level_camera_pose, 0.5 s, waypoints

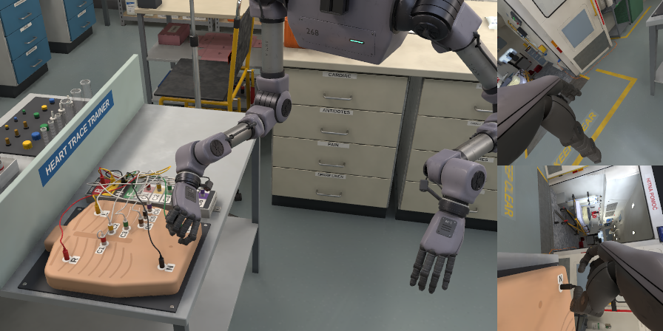R -193 930 1053, -52 73 -44, 47 -19 -86, 14, tips 15 26 108, 23 67 109, 5 44 74, -11 40 66, -27 38 60. L 398 903 924, 0 100 0, 55 0 83, 96, tips 15 12 123, 26 -105 124, 5 -106 125, -16 -106 122, -40 -102 103. Base. Camera 1044, 0 56 83, 100 1 0
R452733513448573456547481414014t500500500i500500500m500500500r500500500l500500500 L600726481500600500555500583096t500500500i500500500m500500500r500500500l500500500 B500500500

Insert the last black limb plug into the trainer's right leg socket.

R463716532448573456547482414024t500493500i500506500m500499501l500500499 L599726481500600500555500583096
